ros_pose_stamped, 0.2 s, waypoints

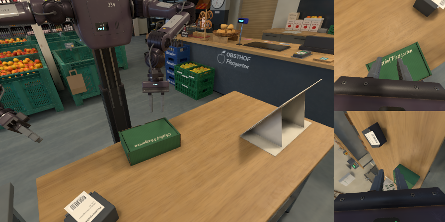R 436 -438 999, 62 52 -59, -72 7 -69, 25. L 566 23 1030, 34 -23 -91, -56 -83 0, 36. Base. Camera 1159 -272 1427, -74 43 -53, 53 85 -5
right_pose: {position: {x: 0.4355, y: -0.4383, z: 0.9987}, orientation: {x: -0.679, y: 0.578, z: -0.076, w: 0.447}}
right_gripper: {position: 0.0252}
left_pose: {position: {x: 0.5664, y: 0.0234, z: 1.0300}, orientation: {x: 0.935, y: -0.286, z: 0.199, w: 0.061}}
left_gripper: {position: 0.0357}
base: {forward: 0.0000, left: 0.0000, turn_left: 0.000}

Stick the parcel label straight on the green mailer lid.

right_pose: {position: {x: 0.4353, y: -0.4409, z: 0.9975}, orientation: {x: -0.678, y: 0.578, z: -0.075, w: 0.448}}
left_pose: {position: {x: 0.5663, y: 0.0209, z: 1.0301}, orientation: {x: 0.936, y: -0.286, z: 0.198, w: 0.059}}
base: {forward: -0.0030, left: -0.0328, turn_left: 0.065}
